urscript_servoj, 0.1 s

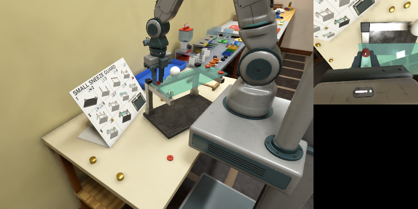R joints -11 17 -5 132 1 29 19, 425 42 245, 4 -1 -100, -23 -97 0, 25. Torso joints 607. Base. Camera -33 638 630, 51 -65 -56, -80 -61 -2
servoj([-0.1980, 0.3000, -0.0832, 2.3061, 0.0202, 0.5008, 0.3367])
rq_move(198)
set_torso([0.607])
set_base([0.000, 0.000, 0.0000])

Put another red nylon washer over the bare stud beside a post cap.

servoj([-0.1969, 0.3112, -0.0820, 2.3068, 0.0219, 0.4902, 0.3356])
rq_move(253)
